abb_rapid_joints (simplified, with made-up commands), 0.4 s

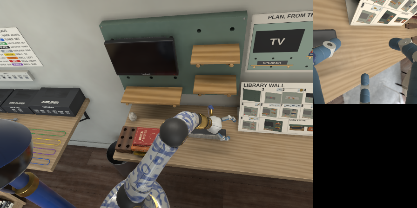R joints 54 38 33 112 71 -38 3, 535 -359 168, 38 -62 -69, -58 -74 34, 92, tips 0 -54 147, 47 27 146, -46 27 147. Torso joints 486. Base. Camera -201 -319 1186, 63 27 -73, 20 -96 -18
MoveAbsJ [54.4,38.2,32.8,111.5,70.5,-38.3,2.6], v10, fine, tool0;
g_MoveTo 91.6;
Set_thumb [0.0,-53.9,146.6];
Set_index [46.8,27.1,146.4];
Set_middle [-46.2,26.9,146.5];
Set_torso [486.3];
Set_base [0.0,0.0,0.0];

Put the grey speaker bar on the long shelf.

MoveAbsJ [55.9,43.0,38.5,104.0,101.5,-38.6,1.4], v150, fine, tool0;
g_MoveTo 91.9;
Set_thumb [0.0,-53.5,146.6];
Set_index [46.7,26.7,146.5];
Set_middle [-46.4,27.0,146.5];
Set_base [0.0,-0.3,0.0];
